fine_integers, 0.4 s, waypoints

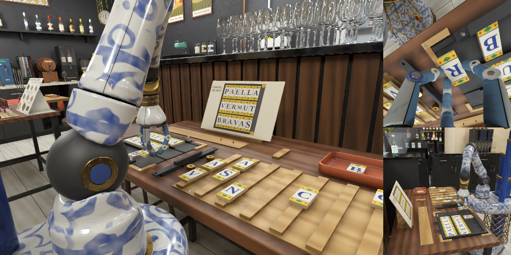R 353 252 34, 1 -1 -100, 86 50 1, 32, tips 0 -15 146, 35 20 147, -14 8 147. Base. Camera -63 -344 291, 68 69 -25, 70 -71 -4
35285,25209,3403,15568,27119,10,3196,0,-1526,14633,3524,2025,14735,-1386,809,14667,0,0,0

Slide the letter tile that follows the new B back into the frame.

34900,25955,2265,15605,27176,61,1815,0,-1207,14509,2219,1216,14450,-923,1029,14557,15,-52,3
